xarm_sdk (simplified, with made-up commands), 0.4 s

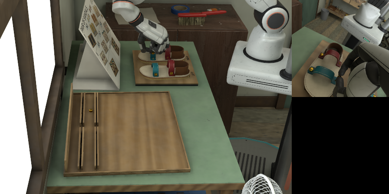R 521 116 59, 6 -17 -98, -95 -30 -1, 0, tips 25 52 155, 26 79 157, 9 64 89, -14 61 79, -32 59 72. Base. Camera 86 1765 923, 23 -81 -54, -96 -29 4
arm.set_servo_cartesian([520.7, 116.0, 59.3, -179.6, -10.5, -72.6])
arm.set_gripper_position(0)
arm.move_thumb(24.6, 52.1, 154.9)
arm.move_index(26.0, 78.9, 156.6)
arm.move_middle(9.5, 63.9, 89.5)
arm.move_ring(-14.0, 61.4, 79.5)
arm.move_little(-31.7, 59.0, 72.0)
base.move(0.0, 0.0, 0.0)

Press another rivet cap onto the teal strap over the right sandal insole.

arm.set_servo_cartesian([521.1, 114.3, 44.3, -179.3, -11.0, -72.1])
arm.move_thumb(26.0, 59.7, 151.3)
arm.move_index(26.9, 72.5, 153.4)
arm.move_middle(9.4, 63.9, 90.0)
arm.move_ring(-14.3, 60.8, 80.2)
arm.move_little(-31.0, 59.0, 72.4)
